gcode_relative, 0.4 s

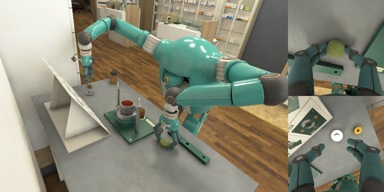R 436 -419 108, 1 1 -100, -69 -72 -1, 57, tips 0 -38 145, 12 36 147, -12 36 146. L 422 162 19, 0 0 -100, 7 -100 0, 46, tips 0 32 145, 12 -31 147, -12 -32 147. Base. Camera 931 445 590, -65 -55 -52, -68 73 8

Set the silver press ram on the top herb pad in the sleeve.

T1 G91 G1 X-0.8 Y0.7 Z-13.9 A0.0 B0.0 C0.0 S48.2
T1 M100 (thumb) 0.0 5.7 0.0
T1 M100 (index) 0.0 -4.9 -0.1
T1 M100 (middle) 0.0 -5.3 0.0
T2 G91 G1 X0.0 Y0.0 Z9.9 A0.0 B0.0 C0.0 S30.4
T2 M100 (thumb) 0.0 -3.2 -0.6
T2 M100 (index) 0.0 2.2 -0.8
T2 M100 (middle) 0.0 2.2 -0.8
